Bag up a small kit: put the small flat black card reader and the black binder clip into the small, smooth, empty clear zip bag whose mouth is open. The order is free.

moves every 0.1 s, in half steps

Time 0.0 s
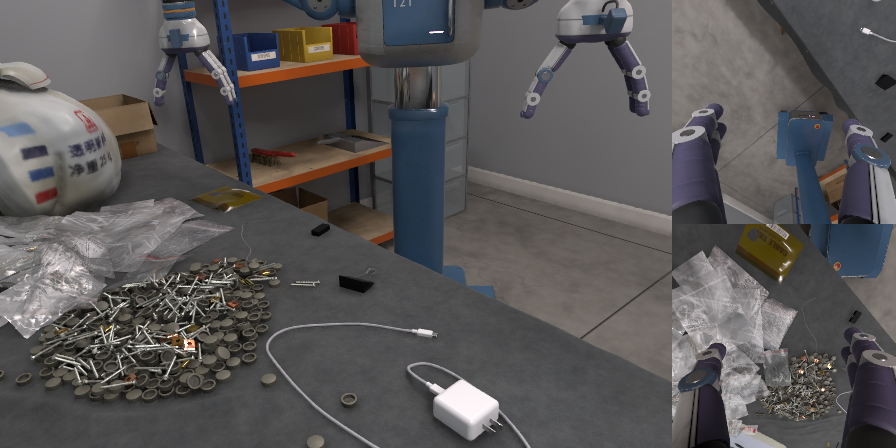C523 R426541514499600504599502488126t500425646i512574647m488574647e421460595 L584541437500600500401500514126t500575645i512426647m488426647e595452517

R498498516 L502498507
R496500524503502497500 L501500503
R497512520e526478452 L499512504e495566468
R498528516e529488449 L500528506e495580468
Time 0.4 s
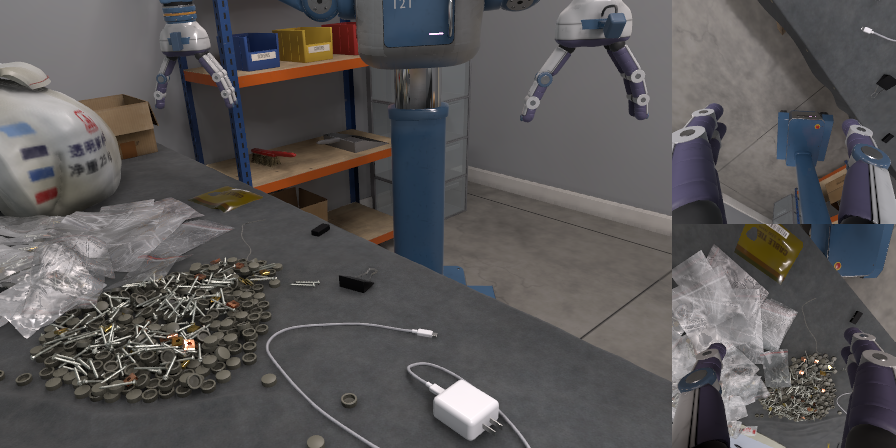C523 R426543515499600505599501487126t500425646i512574647m488574647e421461595 L584543437500600500401500514126t500575645i512426647m488426647e595453517

R499540515e529500449 L501540504e496590469
R497548514e525506448 L501548504e495594466
R496546516e525506449 L501546504e495592468
R498536516e526502452 L500536506e496588471
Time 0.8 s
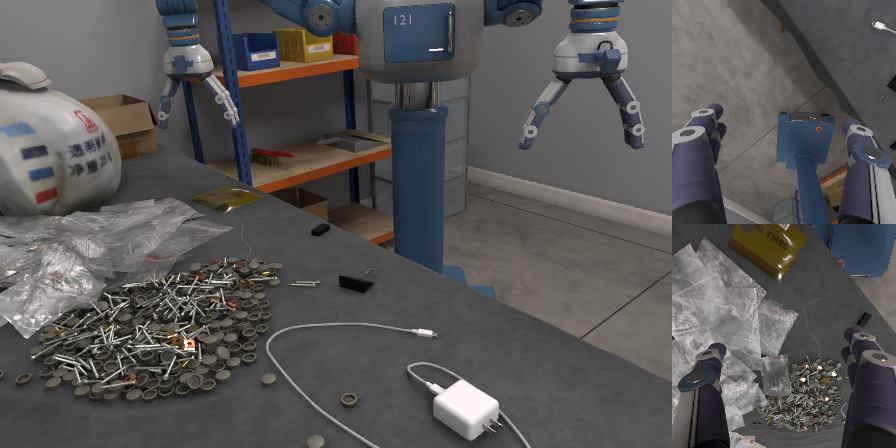C523 R426553515499600505599501487126t500425646i512574647m488574647e421470594 L584553437500600500401500514126t500575645i512426647m488426647e595462516

R498536516e528502453 L502534507e496588471
R498538516e526504452 L502538507e496590471
R498536516e525504454 L502538505e496588471
R499534515e525502454 L501536504e496586471
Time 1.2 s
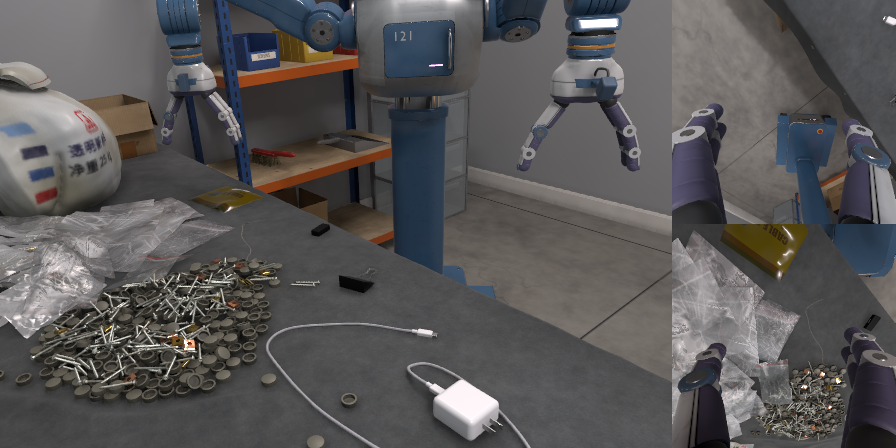C523 R426561515499600505599501487126t500425646i512574647m488574647e421478594 L584561437500600500401500514126t500575645i512426647m488426647e595471516

R499534515e527502455 L501534504e496586471
R498538516e525506454 L500538506e496588471
R498538516e525506454 L502538507e495588473
R499538515e525506456 L500536506e497588473
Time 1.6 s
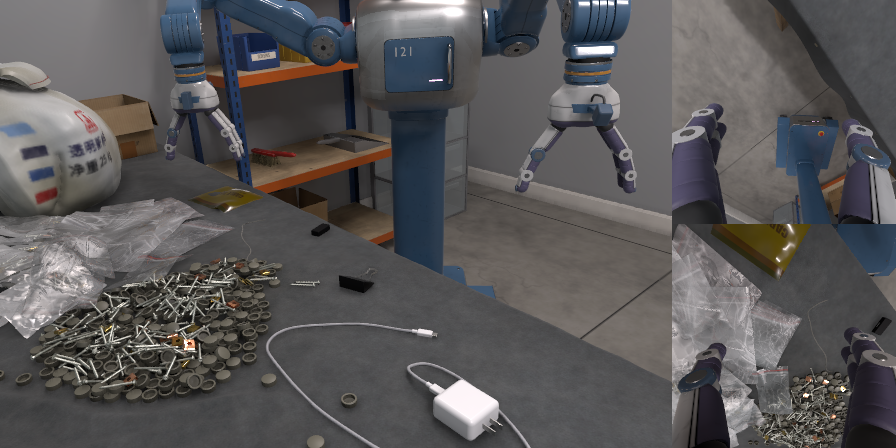C523 R426570515499600505599501487126t500425646i512574647m488574647e421486594 L584570437500600500401500514126t500575645i512426647m488426647e595479516

R497528514e528504457 L501528504e497584473
R497514514e528490459 L501514504e497572473
hold
hold
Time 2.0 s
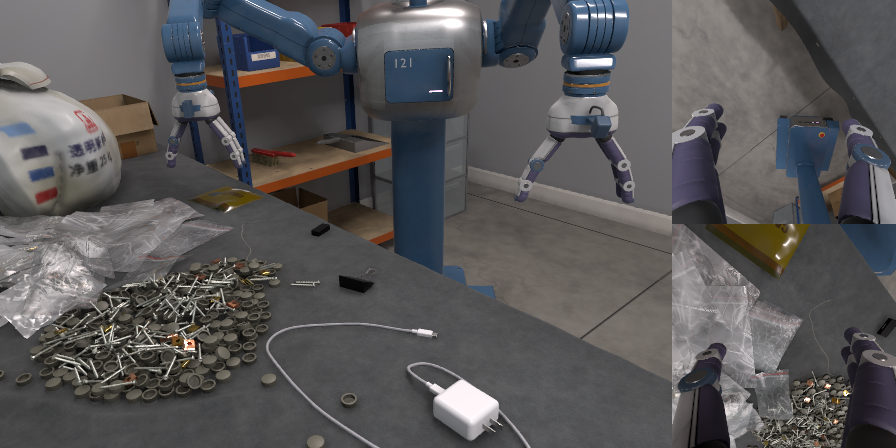C523 R426573515499600505599501487126t500425646i512574647m488574647e422491594 L584573437500600500401500514126t500575645i512426647m488426647e595485517

hold
hold
R513500500504524501500t500505500i500494500m500494500
R527502484507548505500t500512500i500488500m500488500
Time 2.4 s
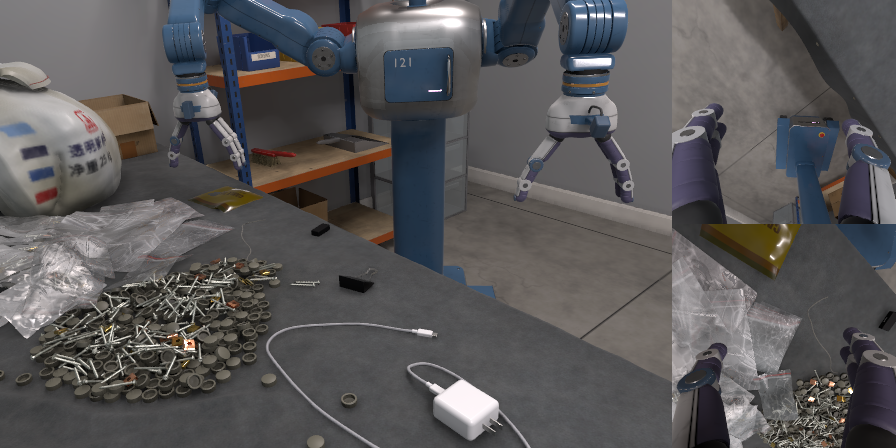C523 R428573514499600507597502475126t500428646i512570647m488570647e424488592 L583573437500600500401500514126t500575645i512426647m488426647e595485517

R536502471508564507500
R541502464505570508500t500510499i500490499m500490499
R545504459505580510500t500507500i500489500m500489500
R547504458504584512500t500506500i500489500m500489500 L500498506
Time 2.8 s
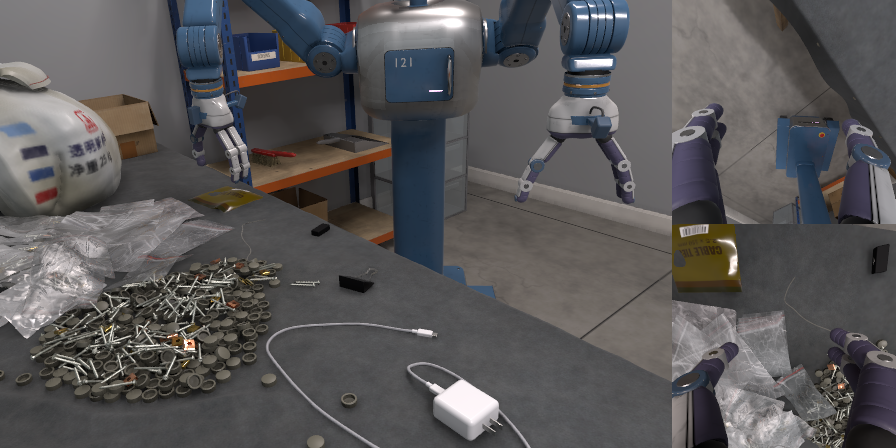C523 R437574504497599513570512429099t500440646i512556647m488556647e440474573 L584573437500600500401500514126t500575645i512426647m488426647e595485517

R553506453502590513500t500506500i500488500m500488500
R559506449501592515500t500506500i500489500m500489500
R560508447498594516500t500507500i500490500m500490500
R563510444496596518500t500508500i500495500m500495500
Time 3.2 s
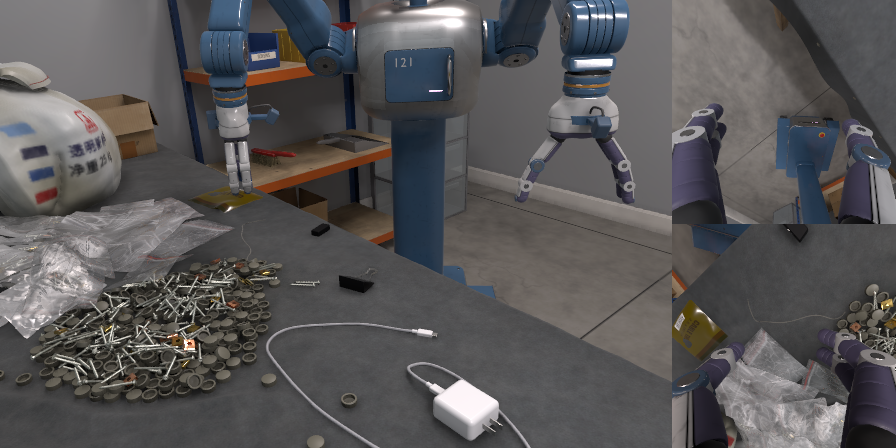C523 R449576492494598517508517402079t500448646i512544647m488544647e460471555 L584573437500600500401500514126t500575645i512426647m488426647e595485517

R563512444493596519500t500509500i500496500m500496500
R564512442491596520500t500509500
R565512443489594519500t500504500i500493500m500493500
R566514441488592517500t500501500i500499500m500499500
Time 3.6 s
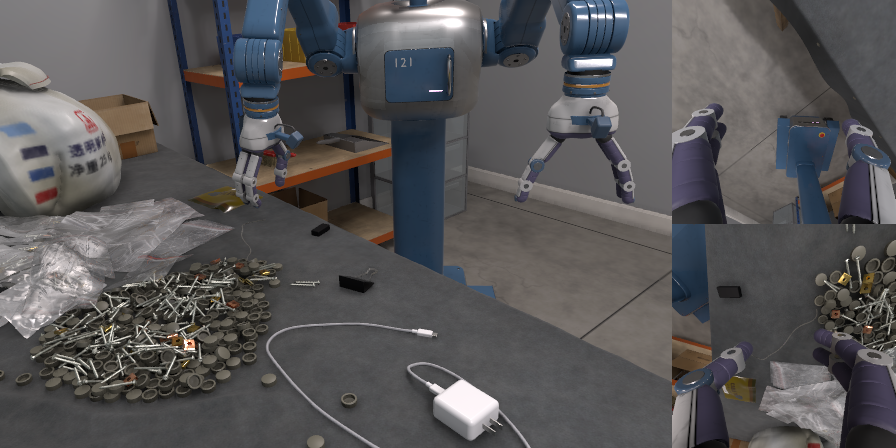C523 R461579481491598517448509415068t500456646i512541647m488541647e477474542 L584573437500600500401500514126t500575645i512426647m488426647e595485517

R564516440486588514500t500504500i500497500m500497500
R565516443485586512500t500502500i500502500m500502500
R565516443483582511500
R562516446485576507500
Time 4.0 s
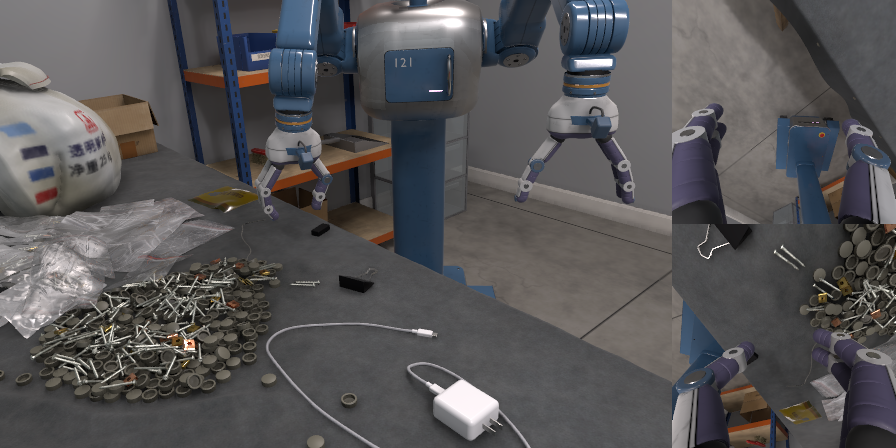C523 R477584466490599512405494469065t500458646i512540647m488540647e489482533 L584573437500600500401500514126t500575645i512426647m488426647e595485517

R559518449484572503500
R556518452485570501500
R555518454488566498500
R552518457491558497500
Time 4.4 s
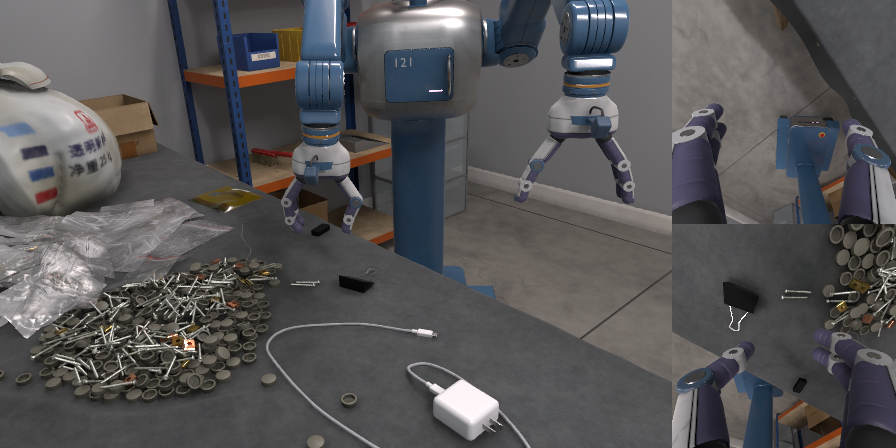C523 R487587456494599508401492514065t500458646i512540647m488540647e495491528 L584573437500600500401500514126t500575645i512426647m488426647e595485517

R546518461491552495500
R541516468493546491500
R536514472495542492500
R530512481498536493500
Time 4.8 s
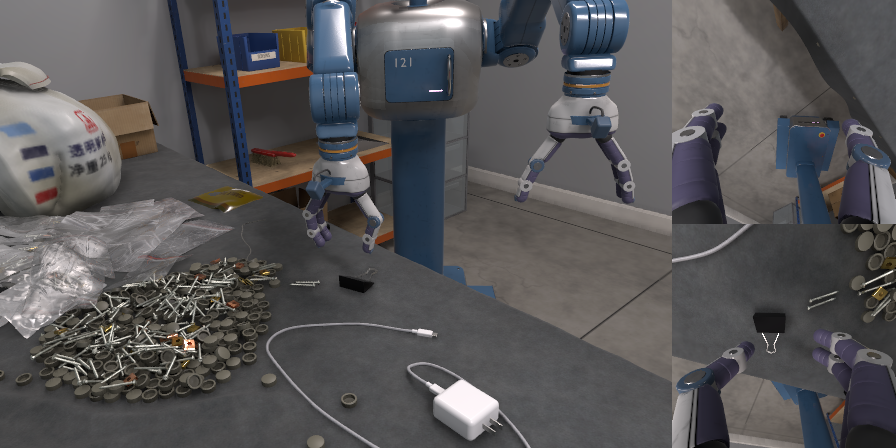C523 R497592446501600505414498551065t500458646i512540647m488540647e497501523 L584573437500600500401500514126t500575645i512426647m488426647e595485517

R519508494499520496500
hold
hold
hold
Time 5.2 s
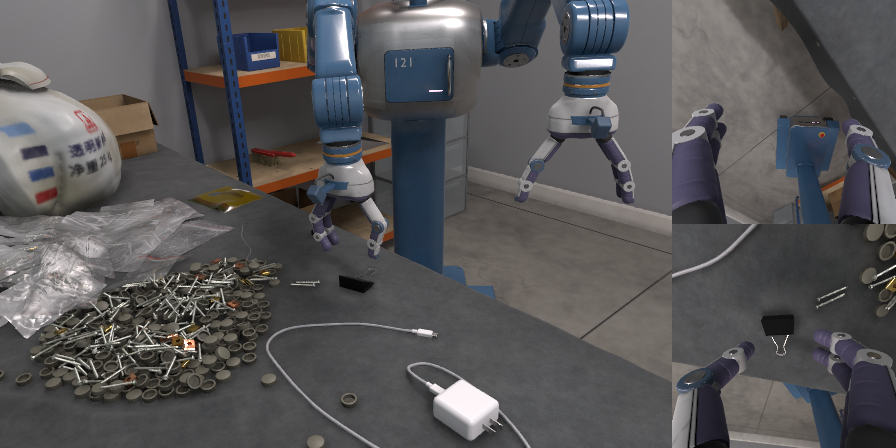C523 R499593444503600505417499556065t500458646i512540647m488540647e497504522 L584573437500600500401500514126t500575645i512426647m488426647e595485517

hold
hold
hold
R502498513
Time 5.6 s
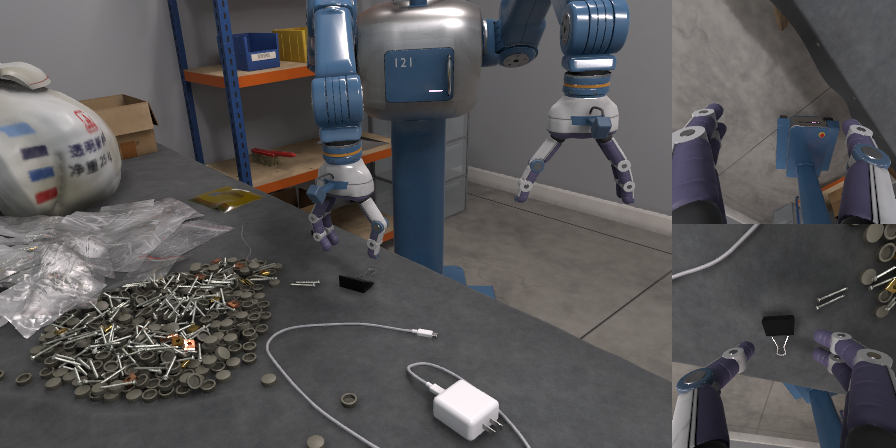C523 R499593444503600505417500556065t500458646i512540647m488540647e497504522 L584573437500600500401500514126t500575645i512426647m488426647e595485517

hold
hold
hold
R502522511t500503500i500498500m500498500
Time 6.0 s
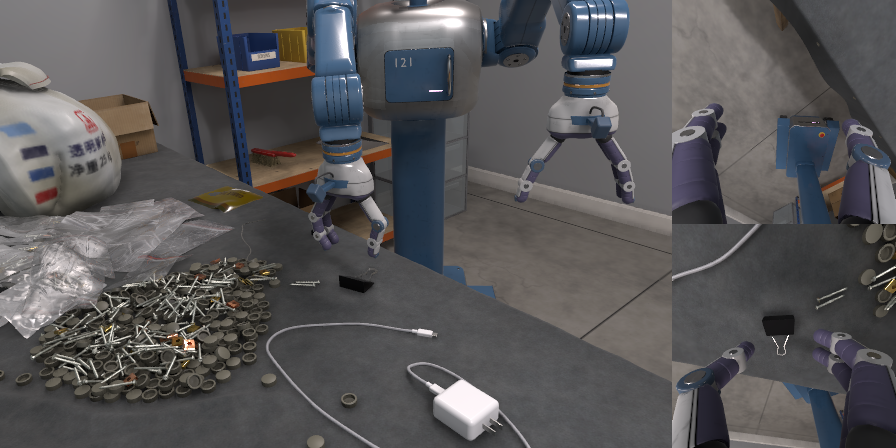C523 R499592444503600504417500556065t500458646i512540647m488540647e497504522 L584573437500600500401500514126t500575645i512426647m488426647e595485517

R503540510t500510498i500492499m500492499
R503546510500500500500t500504500i500497500m500497500
R503540510497500501500t500512498i500490499m500490499
R504532512t500497500i500502500m500502500
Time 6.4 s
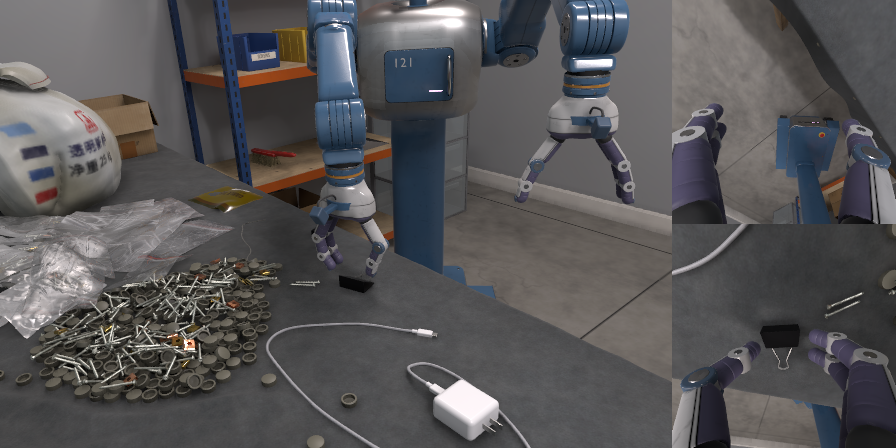C523 R499602443502600504417500556050t500467645i512534646m488534646e497510520 L584573437500600500401500514126t500575645i512426647m488426647e595485517

R503524514
R503520516t500494501
R503518516
R502518518
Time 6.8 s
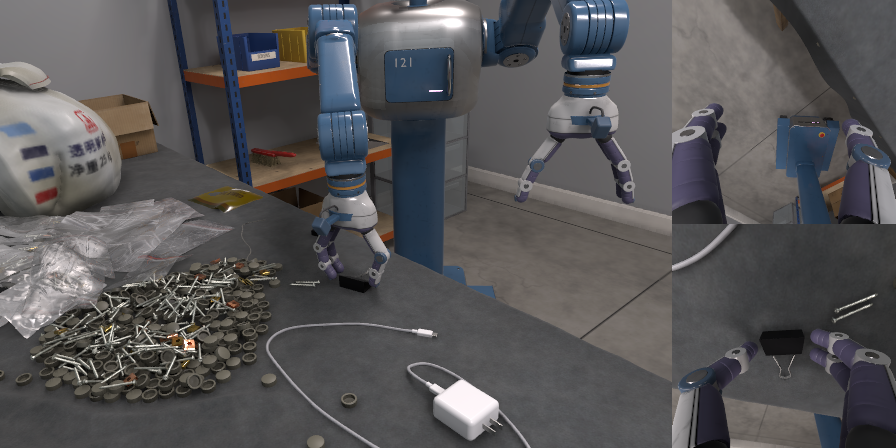C523 R499606443502600503417500556059t500462645i512537646m488537646e497513519 L584573437500600500401500514126t500575645i512426647m488426647e595485517

R501516520
R499510519
hold
hold
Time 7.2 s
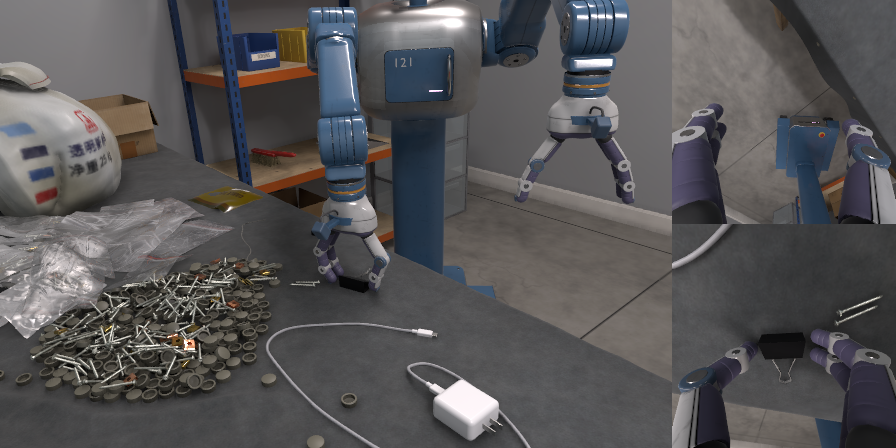C523 R499607442502600503417500556059t500462646i512537646m488537646e497514519 L584573437500600500401500514126t500575645i512426647m488426647e595485517

R501504520504498499500
hold
hold
R502504524502500501500t500505500i500495500m500495500
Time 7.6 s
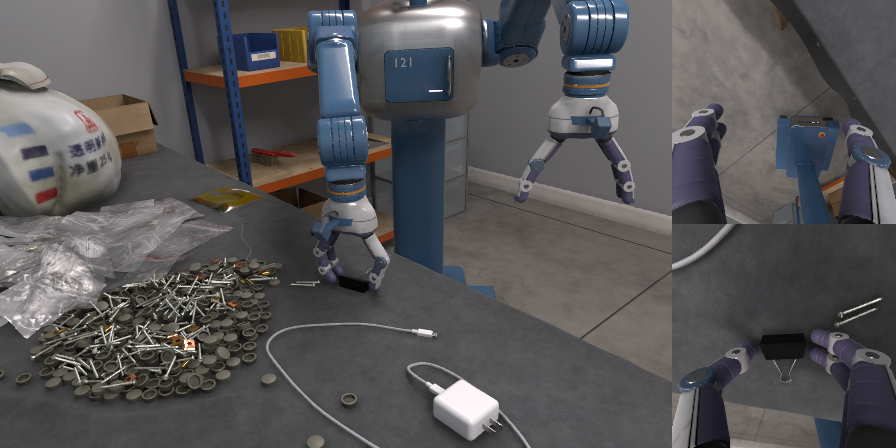C523 R499607442502600503417500556059t500462646i512537646m488537646e497515519 L584573437500600500401500514126t500575645i512426647m488426647e595485517

R502504524
Rt500505500
Rt500505500i500495500m500495500
Rt500505500i500495500m500495500
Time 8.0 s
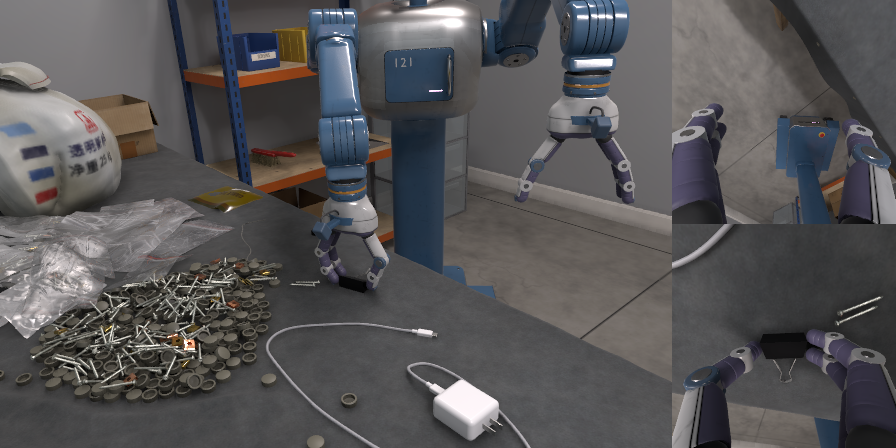C523 R499607442502600503417500556049t500467646i512533646m488533646e497515519 L584573437500600500401500514126t500575645i512426647m488426647e595485517

Rt500505500
R501504522t500500499i500501500m500495500
Rt500503499i500498500m500499500
Rt500506498i500496499m500497499
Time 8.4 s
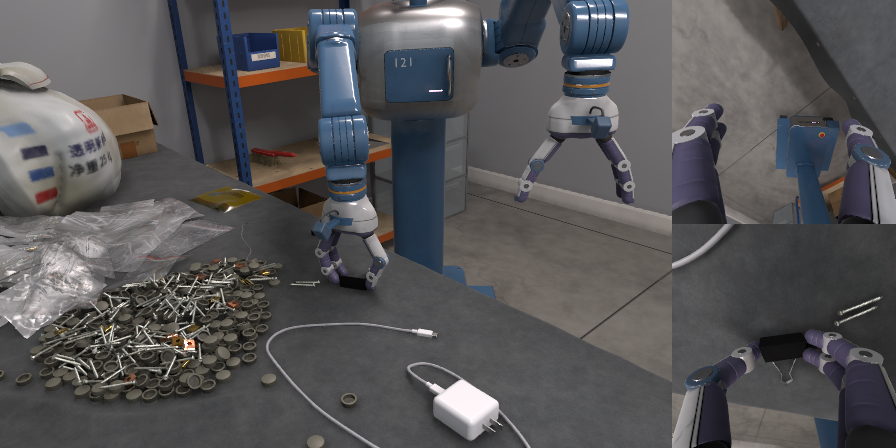C523 R499607442502600503417500556044t500469645i512531646m488529647e497515519 L584573437500600500401500514126t500575645i512426647m488426647e595485517

Rt500510498i500493499m500495499
Ri500494499
Ri500493499m500493499
hold
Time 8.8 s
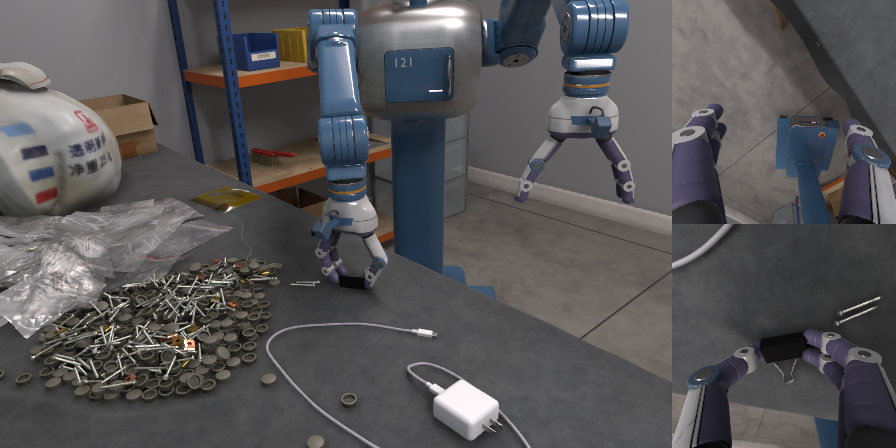C523 R499607442502600503417500556040t500472645i512529646m488529646e497515519 L584573437500600500401500514126t500575645i512426647m488426647e595485517

Rt500508499
hold
R501502522
R501486520
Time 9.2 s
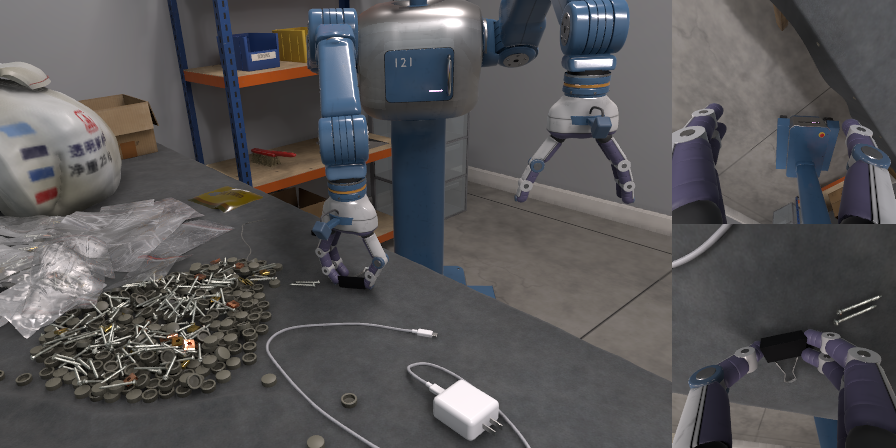C523 R499607443502600504417499556039t500472645i512529646m488527646e497515519 L584573437500600500401500514126t500575645i512426647m488426647e595485517

R500468517t500509498i500492499m500494499
R497460520
R493462525503498499500
R485470529502482501500
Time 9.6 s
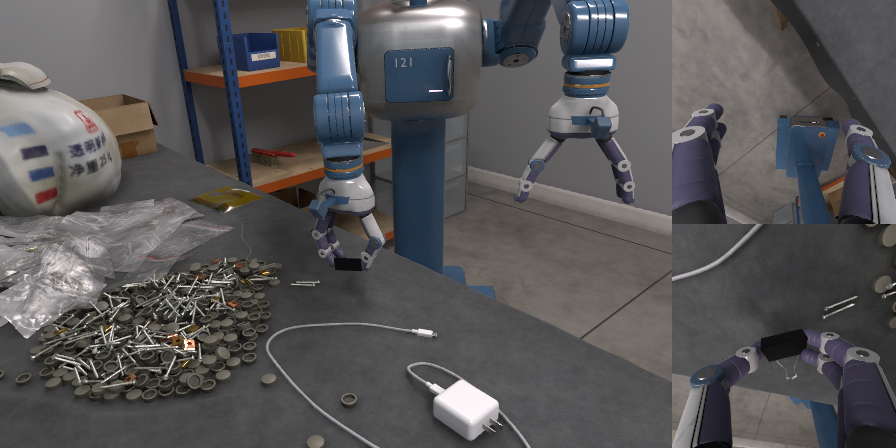C523 R498597443502600503416500554037t500473645i512528647m488527646e497509520 L584573437500600500401500514126t500575645i512426647m488426647e595485517

R475480533504464501500
R467484537506450502500
R460488541506444502500
R452488544506436500500
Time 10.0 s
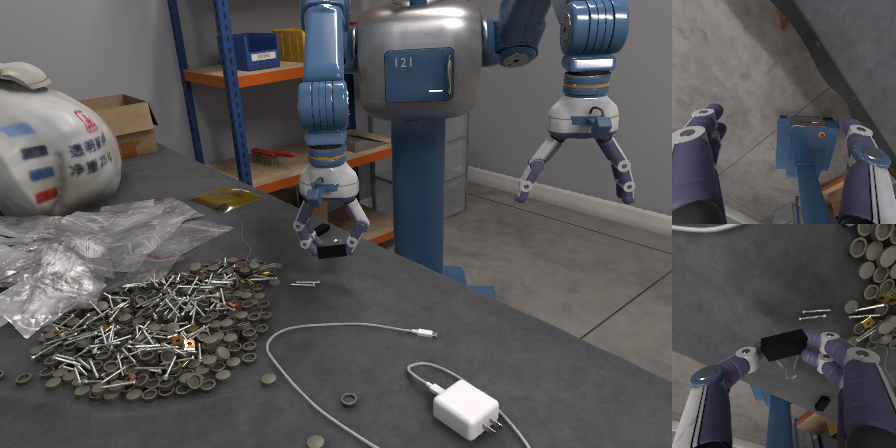C523 R490594449499600506402498519037t500473645i512528647m488527646e495501523 L584573437500600500401500514126t500575645i512426647m488426647e595485517

R448486545507430498500
R444484543509424499500
R443484545510422497500
R438484548510418495500
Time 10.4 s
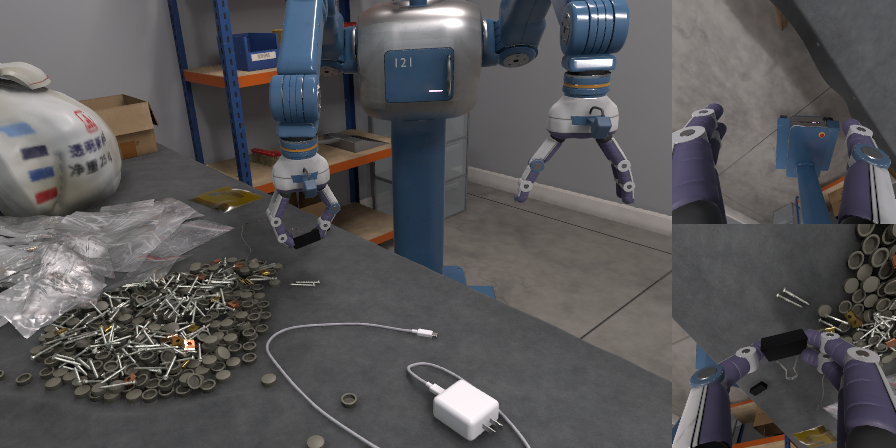C523 R478591457496599511407500464037t500473645i512528647m488527646e489494526 L584573437500600500401500514126t500575645i512426647m488426647e595485517

R434486548513414494500
R433488550514410490500
R433490550515410488500
R430492551514408486500
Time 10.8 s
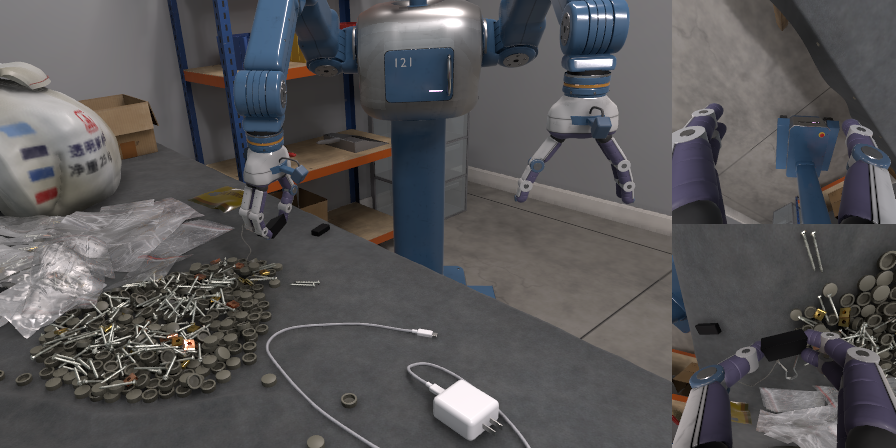C523 R463590467495598517449512415037t500473645i512528647m488527646e479489530 L584573437500600500401500514126t500575645i512426647m488426647e595485517

R430492553514408484500i500491498m500494499
R430494553515408482500
R428494551514408479500
R430498551513408477500
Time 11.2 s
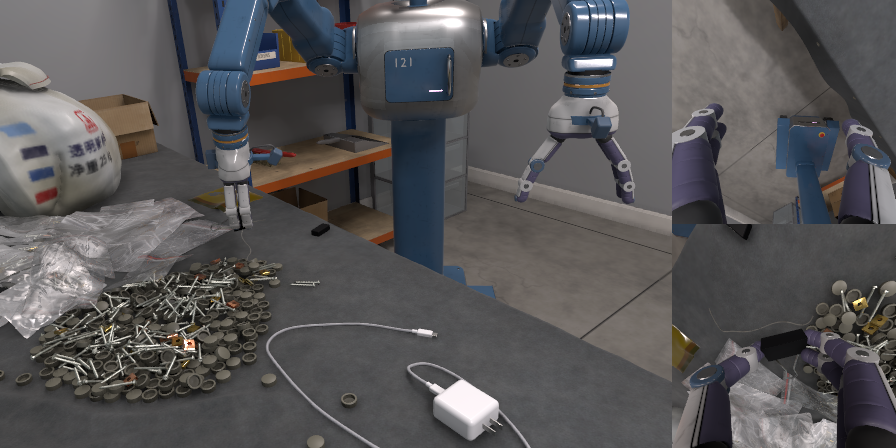C523 R448589478496597524517524404037t500473645i512528647m488527646e468487534 L584573437500600500401500514126t500575645i512426647m488426647e595485517

R434498548513412475500
R435500549513416475500
R436500547511418474500
R441502545510424474500
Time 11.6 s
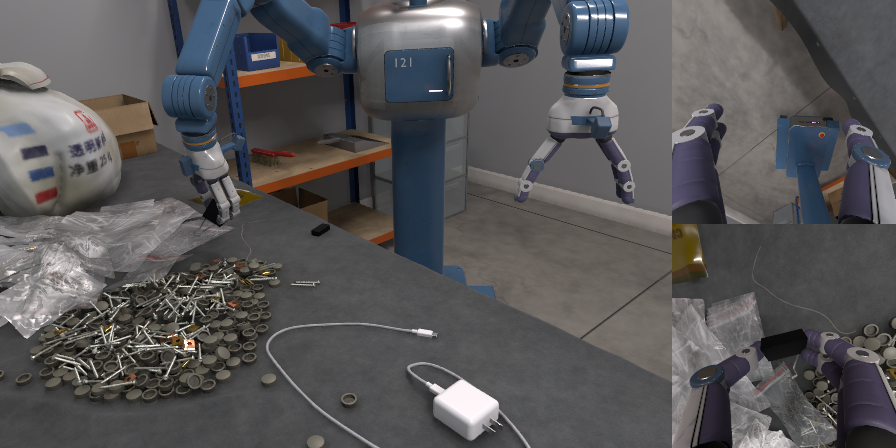C523 R434589487499595530574521436037t500473645i512528647m488527646e456489539 L584573437500600500401500514126t500575645i512426647m488426647e595485517

R444502542507428475500
R449502541506434477500
R454502539506438477500
R461506532506444479500
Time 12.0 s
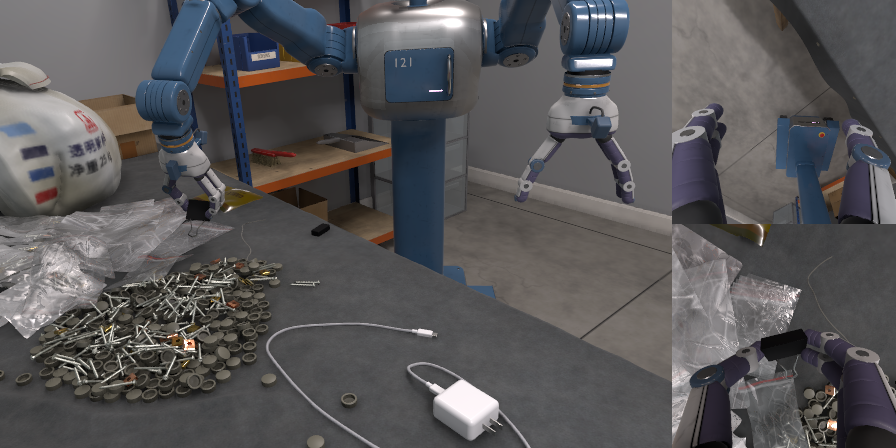C523 R424591494501594534598507479037t500473645i512528647m488527646e448491543 L584573437500600500401500514126t500575645i512426647m488426647e595485517

R469510527504454482500
R478516520502474488500
R488522515501492496500
R494528511
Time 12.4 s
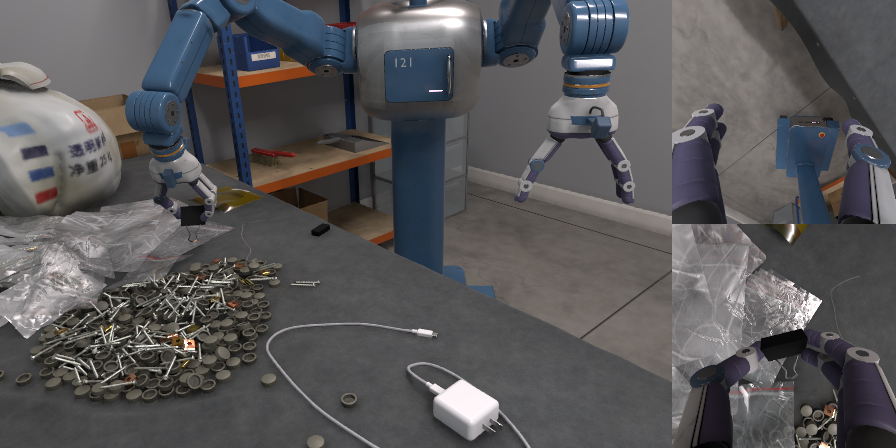C523 R420595497502593536600499496037t500473645i512528647m488527646e444495544 L584573437500600500401500514126t500575645i512426647m488426647e595485517

R499528508
R500516506
R500504506
R500498506499500502500
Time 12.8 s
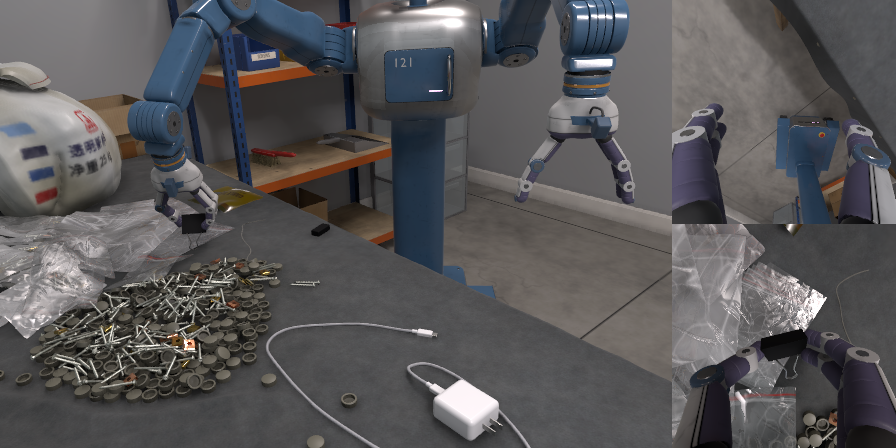C523 R419599497502593536600500496037t500473645i512528647m488527646e444497542 L584573437500600500401500514126t500575645i512426647m488426647e595485517

hold
R500496506500502500500
R497498508497510497500
R494502506493518495500
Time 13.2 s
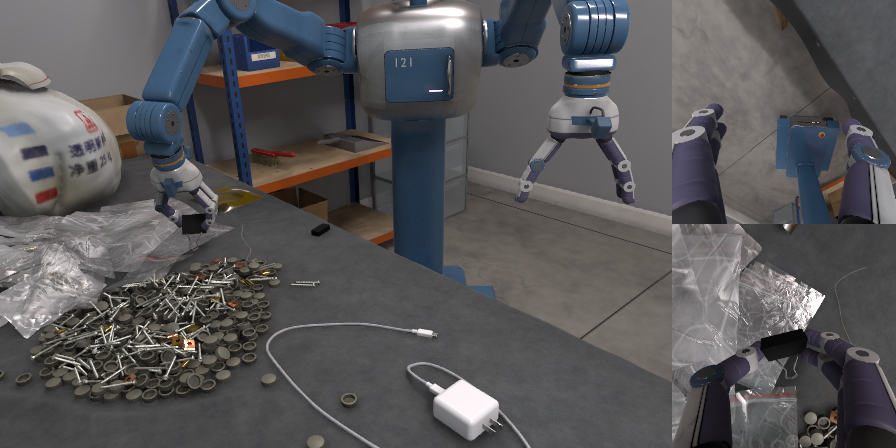C523 R419599497505594534600498491037t500473645i512528647m488527646e444497543 L584573437500600500401500514126t500575645i512426647m488426647e595485517

R491502507491520495500
R491502507491520495500
R495500507493514495500
R498500506496508499500
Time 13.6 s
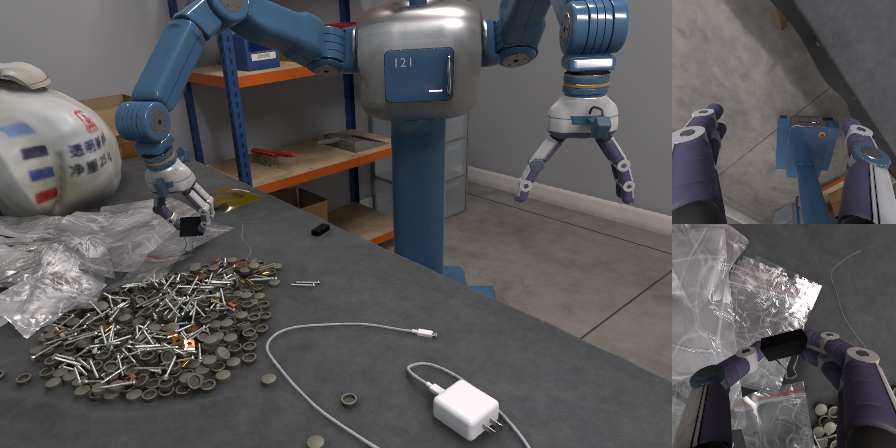C523 R418600496512595528598493480037t500473645i512528647m488527646e440498546 L584573437500600500401500514126t500575645i512426647m488426647e595485517

R501500504497506501500
R501500504
hold
hold
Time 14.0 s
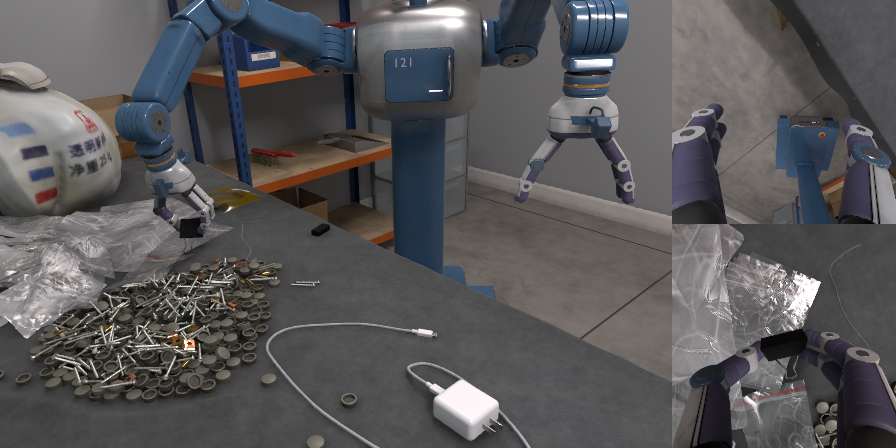C523 R418601496512596526597494478037t500473645i512528647m488527646e439498546 L584573437500600500401500514126t500575645i512426647m488426647e595485517

hold
hold
hold
hold
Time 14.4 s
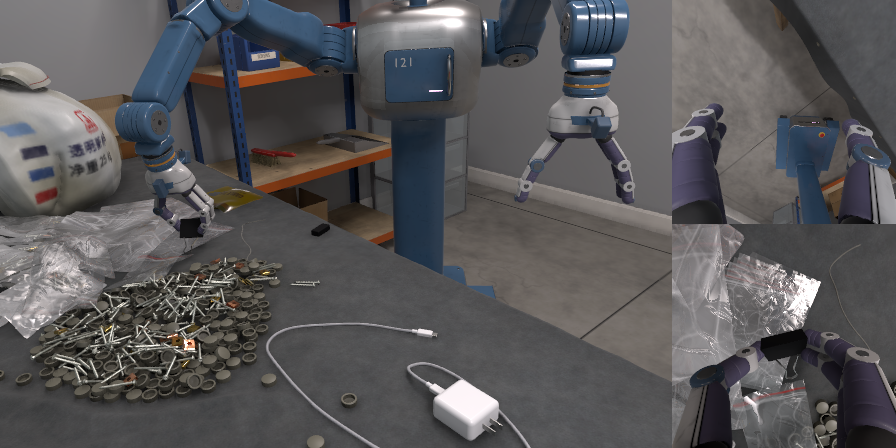C523 R418601496512596526597494478037t500473645i512528647m488527646e439498546 L584573437500600500401500514126t500575645i512426647m488426647e595485517

R501496509
hold
R499496508
hold
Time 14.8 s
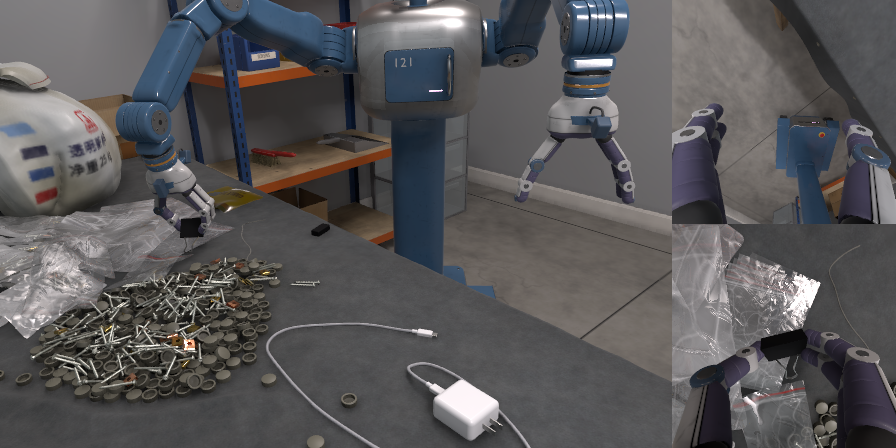C523 R418601496512596527597494478037t500473645i512528647m488527646e439498546 L584573437500600500401500514126t500575645i512426647m488426647e595485517

hold
R498498506
R499500504
R499498502
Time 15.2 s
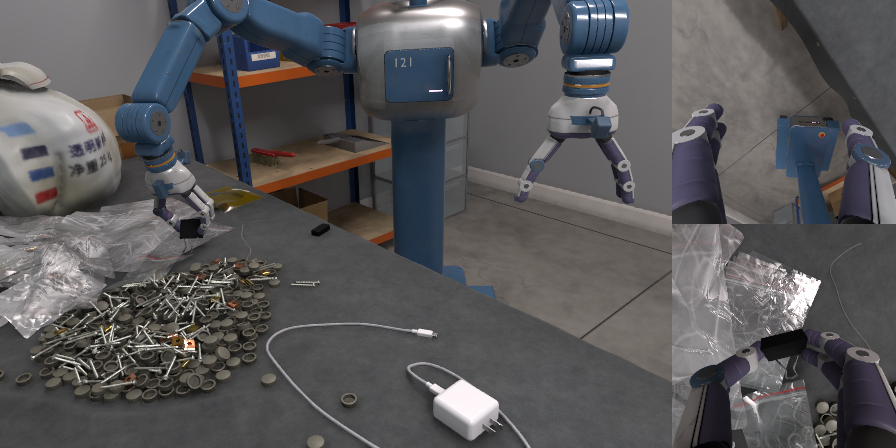C523 R418601496512596527597494478037t500473645i512528647m488527646e440499546 L584573437500600500401500514126t500575645i512426647m488426647e595485517

R497498501
R497496501
hold
R500496506
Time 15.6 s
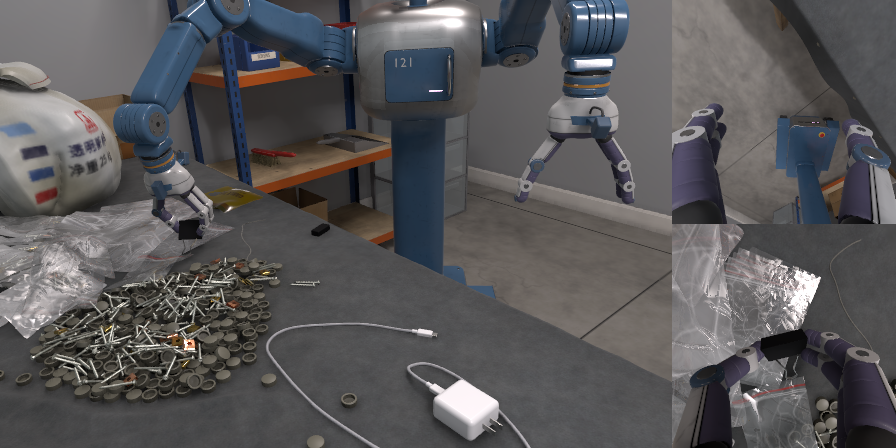C523 R418601495512596527597494478037t500473645i512528647m488527646e440500545 L584573437500600500401500514126t500575645i512426647m488426647e595485517

hold
hold
R500498506497502501500
R501498504
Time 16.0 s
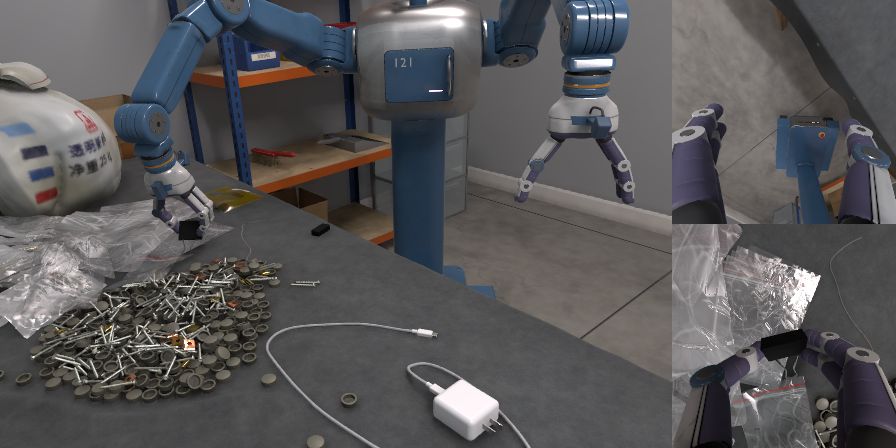C523 R418601494512596526597494478037t500473645i512528647m488527646e440499545 L584573437500600500401500514126t500575645i512426647m488426647e595485517

R501496504497500501500
R499496504496500501500
R498498506494500500500
R500498506494502500500
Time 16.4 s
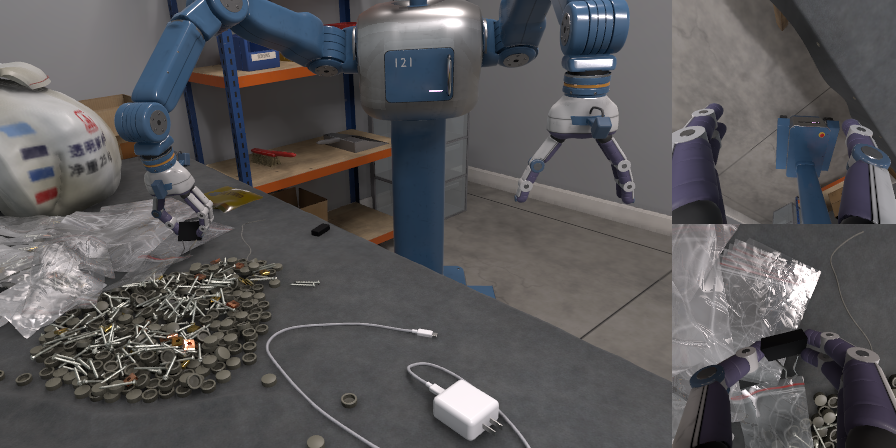C523 R418601494512597522597493479037t500473645i512528647m488527646e439499546 L584573437500600500401500514126t500575645i512426647m488426647e595485517

R500498506
hold
hold
hold
